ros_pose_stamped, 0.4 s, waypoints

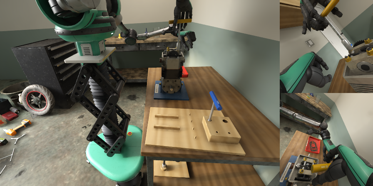R 447 89 1171, -2 1 -100, 37 93 1, 57, tips 27 -5 125, 20 66 126, 7 67 124, -13 63 120, -33 115 94. L 536 156 1043, 30 -50 -81, -37 72 -59, 7, tips 15 -32 124, 15 -63 125, 6 -44 74, -10 -40 66, -22 -39 60. Base. Camera 314 -736 1242, -11 85 -51, 99 9 -6
right_pose: {position: {x: 0.4472, y: 0.0888, z: 1.1706}, orientation: {x: -0.186, y: -0.982, z: -0.006, w: 0.010}}
right_gripper: {position: 0.0567}
right_thumb: {thumb_x: 0.0273, thumb_y: -0.0050, thumb_z: 0.1252}
right_index: {index_x: 0.0201, index_y: 0.0664, index_z: 0.1261}
right_middle: {middle_x: 0.0074, middle_y: 0.0669, middle_z: 0.1237}
right_ring: {ring_x: -0.0132, ring_y: 0.0625, ring_z: 0.1201}
right_little: {little_x: -0.0335, little_y: 0.1151, little_z: 0.0944}
left_pose: {position: {x: 0.5361, y: 0.1561, z: 1.0435}, orientation: {x: -0.232, y: 0.922, z: -0.296, w: 0.091}}
left_gripper: {position: 0.0067}
left_thumb: {thumb_x: 0.0148, thumb_y: -0.0316, thumb_z: 0.1243}
left_index: {index_x: 0.0152, index_y: -0.0628, index_z: 0.1254}
left_middle: {middle_x: 0.0062, middle_y: -0.0438, middle_z: 0.0740}
left_ring: {ring_x: -0.0096, ring_y: -0.0400, ring_z: 0.0657}
left_little: {little_x: -0.0217, little_y: -0.0391, little_z: 0.0596}
base: {forward: 0.0000, left: 0.0000, turn_left: 0.000}

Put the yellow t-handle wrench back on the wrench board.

right_pose: {position: {x: 0.4474, y: 0.0890, z: 1.1701}, orientation: {x: -0.188, y: -0.982, z: -0.005, w: 0.008}}
right_gripper: {position: 0.0960}
right_thumb: {thumb_x: 0.0156, thumb_y: -0.0211, thumb_z: 0.1195}
right_index: {index_x: 0.0215, index_y: 0.1001, index_z: 0.1244}
right_middle: {middle_x: 0.0053, middle_y: 0.1016, middle_z: 0.1267}
right_ring: {ring_x: -0.0131, ring_y: 0.0962, ring_z: 0.1233}
right_little: {little_x: -0.0341, little_y: 0.1161, little_z: 0.0935}
left_pose: {position: {x: 0.5361, y: 0.1563, z: 1.0435}, orientation: {x: -0.232, y: 0.922, z: -0.296, w: 0.091}}
left_gripper: {position: 0.0069}
left_thumb: {thumb_x: 0.0148, thumb_y: -0.0317, thumb_z: 0.1245}
left_index: {index_x: 0.0151, index_y: -0.0622, index_z: 0.1254}
left_middle: {middle_x: 0.0064, middle_y: -0.0437, middle_z: 0.0732}
left_ring: {ring_x: -0.0101, ring_y: -0.0401, ring_z: 0.0657}
left_little: {little_x: -0.0216, little_y: -0.0391, little_z: 0.0597}
